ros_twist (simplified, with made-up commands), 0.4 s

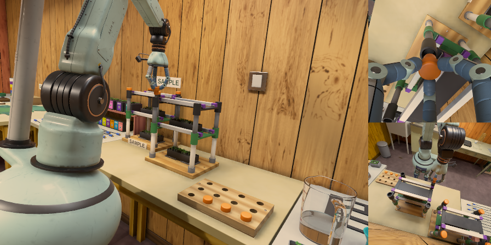R 428 181 354, 0 0 -100, 100 -1 0, 23, tips 0 -19 145, 17 10 145, -17 10 145. Base. Camera -312 -557 401, 78 60 -19, 62 -78 8

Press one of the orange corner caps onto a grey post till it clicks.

twist: {linear: {x: -0.005, y: 0.002, z: -0.015}, angular: {x: 0.00, y: 0.00, z: 0.00}}
gripper: {position: 0.009}
thumb: {thumb_x: 0.000, thumb_y: 0.000, thumb_z: 0.000}
index: {index_x: 0.000, index_y: 0.000, index_z: 0.000}
middle: {middle_x: 0.000, middle_y: 0.000, middle_z: 0.000}
cmd_vel: {linear: {x: 0.000, y: 0.000}, angular: {z: 0.000}}
